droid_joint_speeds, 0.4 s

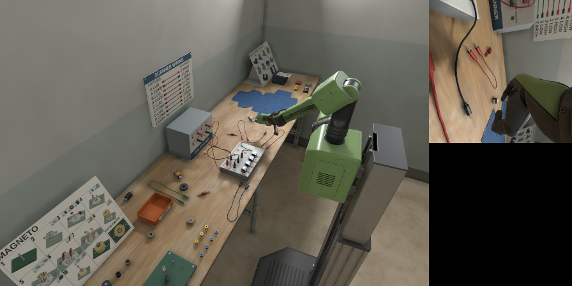R joints -37 89 100 -45 53, 433 -621 85, 6 -75 -66, 100 3 5, 12, tips 18 27 106, 18 66 108, 6 43 74, -10 40 66. Torso joints 691. Base. Camera 116 859 1059, 33 -72 -61, -91 -40 -1

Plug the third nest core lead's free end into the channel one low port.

[0.34, -0.51, -0.14, 0.05, -0.63, 0.87, 0.000, 0.000, 0.000, 0.000, 0.000, 0.000, 0.000, 0.000, 0.000, 0.000, 0.000, 0.000, 0.000, 0.000, 0.000, 0.000]
